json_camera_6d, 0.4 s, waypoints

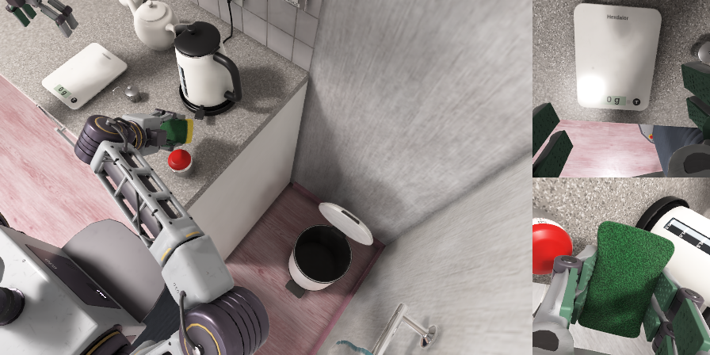R -234 -121 834, 31 -23 92, 16 -94 -29, 53. L -559 -394 872, -1 40 92, 95 28 -12, 112. Camera 1765, 1 -40 -92
{"right": {"position": [-0.234, -0.121, 0.834], "rotation": [-0.938, -0.237, 0.253, 0.159, -0.943, -0.292], "gripper": 0.053}, "left": {"position": [-0.559, -0.394, 0.872], "rotation": [0.300, -0.872, 0.386, 0.954, 0.276, -0.116], "gripper": 0.112}}

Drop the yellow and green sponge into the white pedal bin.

{"right": {"position": [-0.133, -0.100, 0.827], "rotation": [-0.864, -0.441, 0.242, 0.279, -0.821, -0.498], "gripper": 0.051}, "left": {"position": [-0.559, -0.394, 0.872], "rotation": [0.300, -0.873, 0.385, 0.954, 0.277, -0.116], "gripper": 0.112}}
